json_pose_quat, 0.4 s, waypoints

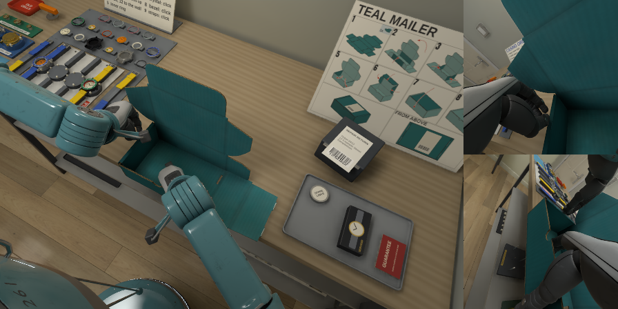R 398 -44 16, 10 -6 -99, 53 85 0, 96, tips 16 -12 123, 21 106 124, 4 106 125. L 459 113 82, 14 -6 -99, -78 -62 -7, 3, tips 17 -44 120, 21 -62 125, 4 -62 125. Base. Camera 207 -257 652, 47 21 -86, 47 -88 4
{"right": {"position": [0.398, -0.044, 0.016], "rotation": [0.059, 0.273, 0.960, -0.017], "gripper": 0.096, "thumb": [0.016, -0.012, 0.123], "index": [0.021, 0.106, 0.124], "middle": [0.004, 0.106, 0.125]}, "left": {"position": [0.459, 0.113, 0.082], "rotation": [0.001, -0.898, 0.434, -0.077], "gripper": 0.003, "thumb": [0.017, -0.044, 0.120], "index": [0.021, -0.062, 0.125], "middle": [0.004, -0.062, 0.125]}, "base": [0.000, 0.000, 0.000]}

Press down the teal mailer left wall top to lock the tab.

{"right": {"position": [0.396, -0.048, 0.001], "rotation": [0.042, 0.270, 0.961, -0.049], "middle": [0.005, 0.104, 0.128]}, "left": {"rotation": [-0.001, -0.897, 0.435, -0.072], "gripper": 0.029, "thumb": [0.014, -0.018, 0.126], "index": [0.021, -0.064, 0.126], "middle": [0.004, -0.063, 0.126]}}
